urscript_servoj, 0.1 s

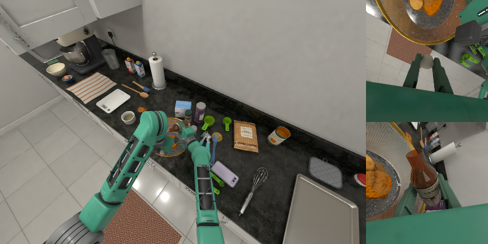R joints -35 41 -7 43 89 -31 26, 587 310 139, 44 86 -26, 35 10 93, 46. L joints 3 -32 67 78 118 150 130, 400 260 182, 0 0 -100, 27 -96 0, 27. Torso joints 562. Base. Head 35 55. Camera 258 42 784, 46 33 -82, 58 -81 0
servoj([-0.6127, 0.7161, -0.1193, 0.7579, 1.5550, -0.5494, 0.4456]) # right
rq_move(143) # right
servoj([0.0598, -0.5499, 1.1769, 1.3580, 2.0529, 2.6258, 2.2673]) # left
rq_move(189) # left
set_torso([0.562])
set_base([0.000, 0.000, 0.0000])
set_head([0.6196, 0.9654])

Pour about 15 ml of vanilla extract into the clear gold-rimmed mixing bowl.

servoj([-0.6124, 0.7186, -0.1201, 0.7567, 1.5524, -0.5460, 0.4282]) # right
rq_move(166) # right
rq_move(255) # left
